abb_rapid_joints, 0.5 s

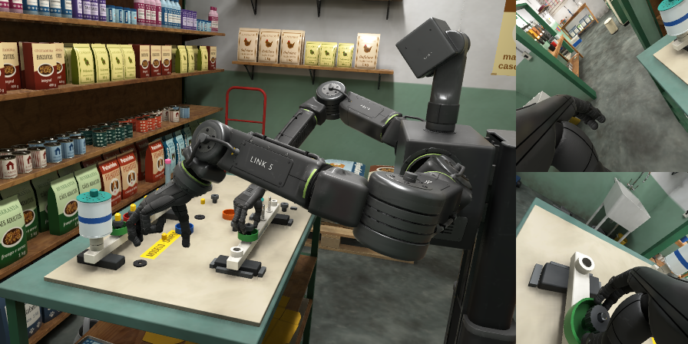R joints 112 34 -133 109 88 -21 17, 499 -67 103, -1 -2 -100, 54 84 -2, 35, tips 12 15 105, 20 63 106, 6 63 106, -8 34 55, -18 33 50. L joints 126 77 -116 104 76 -68 41, 529 410 264, 0 0 -100, -98 -21 0, 69, tips 13 2 105, 20 -80 105, 5 -80 105, -8 -33 55, -18 -33 50. Torso joints 756. Base. Camera 207 1061 598, 23 -93 -28, -97 -25 5
T_ROB_R: MoveAbsJ [112.1,34.0,-132.7,108.5,87.7,-21.3,17.1], vmax, fine, tool0;
T_ROB_R: g_MoveTo 35.4;
T_ROB_R: Set_thumb [12.4,15.2,104.5];
T_ROB_R: Set_index [20.2,62.9,105.5];
T_ROB_R: Set_middle [5.5,63.5,105.6];
T_ROB_R: Set_ring [-8.3,34.2,55.2];
T_ROB_R: Set_little [-18.2,33.2,49.8];
T_ROB_L: MoveAbsJ [125.7,76.6,-115.8,103.9,76.2,-67.7,41.4], vmax, fine, tool0;
T_ROB_L: g_MoveTo 69.2;
T_ROB_L: Set_thumb [13.1,1.8,104.5];
T_ROB_L: Set_index [20.1,-80.1,105.2];
T_ROB_L: Set_middle [5.1,-79.8,105.3];
T_ROB_L: Set_ring [-8.0,-33.4,55.5];
T_ROB_L: Set_little [-17.7,-32.6,49.9];
Set_torso [755.7];
Set_base [0.0,0.0,0.0];

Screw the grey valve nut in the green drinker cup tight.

T_ROB_R: MoveAbsJ [91.6,33.1,-105.7,85.1,128.5,-59.7,-72.4], vmax, fine, tool0;
T_ROB_R: Set_thumb [12.5,14.9,104.5];
T_ROB_R: Set_index [20.2,63.5,105.5];
T_ROB_R: Set_middle [5.5,63.6,105.5];
T_ROB_R: Set_ring [-8.3,34.1,54.5];
T_ROB_R: Set_little [-18.1,33.2,50.0];
T_ROB_L: MoveAbsJ [125.7,76.6,-115.8,103.8,76.2,-67.7,41.3], vmax, fine, tool0;
T_ROB_L: g_MoveTo 69.0;
T_ROB_L: Set_thumb [13.1,1.1,104.5];
T_ROB_L: Set_index [20.0,-79.6,105.1];
T_ROB_L: Set_ring [-8.1,-34.1,54.8];
T_ROB_L: Set_little [-17.5,-32.6,50.0];
